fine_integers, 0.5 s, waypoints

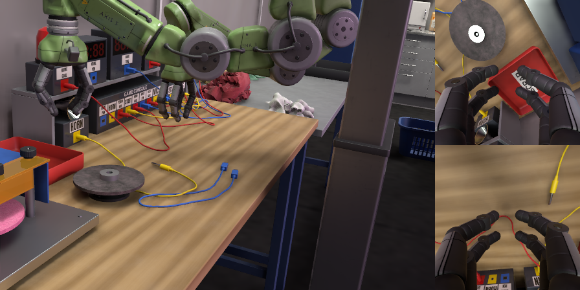R 364 7 114, 0 -1 -100, 11 99 -1, 23, tips 18 -19 147, 18 19 146, -18 19 147, -18 -20 147. L 471 331 180, 0 0 -100, 64 77 0, 27, tips 19 22 147, 18 -21 146, -18 -21 146, -18 21 146. Base. Camera -165 1144 461, 32 -89 -32, -93 -36 9
36407,750,11373,-1731,-31340,150,2267,1824,-1930,14666,1842,1937,14642,-1842,1949,14669,-1842,-1952,14680,47133,33054,18027,-10645,-29550,-51,2697,1882,2171,14659,1842,-2126,14648,-1842,-2125,14633,-1842,2128,14637,0,0,0

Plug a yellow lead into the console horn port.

30510,12738,4635,-2276,-31133,-52,2309,1824,-1915,14662,1842,1946,14637,-1842,1939,14673,-1842,-1942,14685,47118,33087,18013,-10647,-29554,-36,2734,1882,2185,14634,1842,-2202,14677,-1842,-2144,14643,-1842,2146,14642,3,4,1
